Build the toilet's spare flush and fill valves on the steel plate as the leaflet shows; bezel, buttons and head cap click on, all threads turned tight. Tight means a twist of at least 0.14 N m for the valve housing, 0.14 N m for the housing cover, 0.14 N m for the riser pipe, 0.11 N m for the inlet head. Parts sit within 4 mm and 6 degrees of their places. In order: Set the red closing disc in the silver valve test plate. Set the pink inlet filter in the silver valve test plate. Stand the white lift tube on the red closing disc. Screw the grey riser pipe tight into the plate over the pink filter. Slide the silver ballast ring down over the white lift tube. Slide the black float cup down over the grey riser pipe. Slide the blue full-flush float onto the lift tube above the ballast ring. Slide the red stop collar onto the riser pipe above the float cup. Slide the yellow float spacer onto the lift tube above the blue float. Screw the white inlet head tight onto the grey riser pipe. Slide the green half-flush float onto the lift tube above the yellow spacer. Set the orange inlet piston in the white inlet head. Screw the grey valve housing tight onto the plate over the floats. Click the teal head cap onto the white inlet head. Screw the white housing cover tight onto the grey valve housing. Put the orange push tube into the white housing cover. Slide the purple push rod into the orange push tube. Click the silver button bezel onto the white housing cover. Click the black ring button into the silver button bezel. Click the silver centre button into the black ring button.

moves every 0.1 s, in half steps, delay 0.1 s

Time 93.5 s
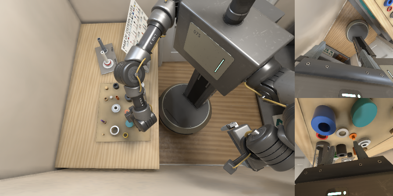C571 R461745315471584545416501446058e472641325 L564645256508599507459497591110e621557245

hold
hold
hold
hold
R498512502
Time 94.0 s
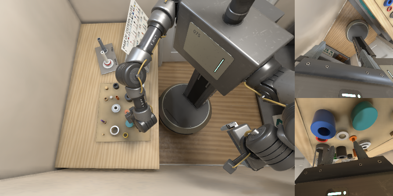C571 R461746315471585545416500446058e474643325 L564645256508599507459497591110e622557245

R496524502
R498536502e506540506
R500540500e508546508
R500534502e508538506
R500522500
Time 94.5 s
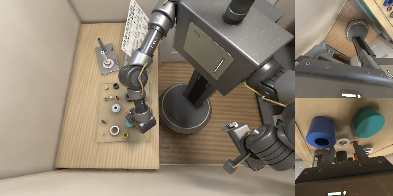C571 R461754315472585545416500446058e475650326 L564645256508599507459497591110e622557245

R500510500
hold
hold
R500500500498500500474
hold
hold
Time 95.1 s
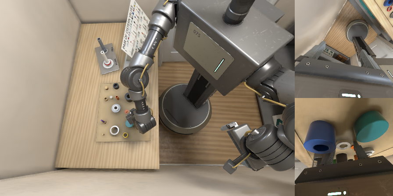C571 R461756315471585544416500446056e476653326 L564645256508599507459497591110e622557245

R500500500
hold
hold
R498482502
R492462508
R474442526
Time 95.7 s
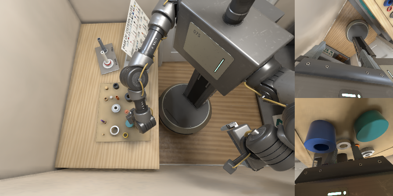C571 R461755315471585544416500446043e475652326 L564645256508599507459497591110e622557245

R455430545502502500500
R441428559502504500500
R437434569500506500500e423430553
R437442577500506498500e433422553 Le500500500
R439448579502506498500e443428555
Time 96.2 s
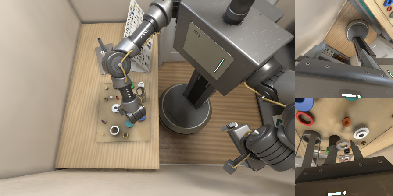C571 R449738327472585545415499448043e457636336 L564645256508599507459497591110e622557245

R441448583502508500500
R443452585500508500500
R445456589500508500500
R445460591500508500500
R449462593502508500500e459456583
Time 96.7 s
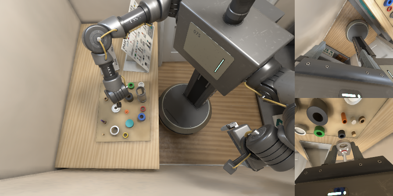C571 R434725349475585546412500453043e442620354 L564645256508599507459497591110e622557245

R451462597502508500500e461466591
R457464597500508500500
R459468599500506500500
R459472601502506500500
R463476603502506500500
